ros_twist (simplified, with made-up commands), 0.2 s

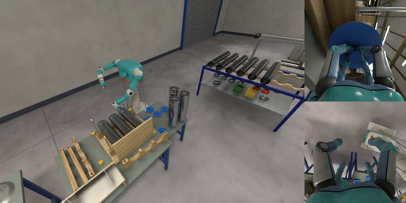R 452 -138 345, 0 0 -100, -87 49 0, 79, tips 0 -46 123, 47 0 123, 0 46 123, -47 0 123. L 489 440 251, -3 100 3, -72 -4 70, 19, tips 0 17 121, 16 0 120, 0 -15 120, -17 0 121. Base. Camera 987 1697 1464, -49 -59 -64, -74 67 -4

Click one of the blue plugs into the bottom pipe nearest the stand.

right_twist: {linear: {x: 0.000, y: 0.000, z: 0.000}, angular: {x: 0.00, y: 0.00, z: 0.00}}
right_gripper: {position: 0.079}
right_thumb: {thumb_x: 0.000, thumb_y: 0.000, thumb_z: 0.000}
right_index: {index_x: 0.000, index_y: 0.000, index_z: 0.000}
right_middle: {middle_x: 0.000, middle_y: 0.000, middle_z: 0.000}
right_ring: {ring_x: 0.000, ring_y: 0.000, ring_z: 0.000}
left_twist: {linear: {x: 0.001, y: -0.040, z: -0.003}, angular: {x: 0.00, y: 0.00, z: 0.00}}
left_gripper: {position: 0.004}
left_thumb: {thumb_x: 0.000, thumb_y: 0.000, thumb_z: 0.000}
left_index: {index_x: 0.000, index_y: 0.000, index_z: 0.000}
left_middle: {middle_x: 0.000, middle_y: 0.000, middle_z: 0.000}
left_ring: {ring_x: 0.000, ring_y: 0.000, ring_z: 0.000}
cmd_vel: {linear: {x: 0.000, y: 0.000}, angular: {z: 0.00}}
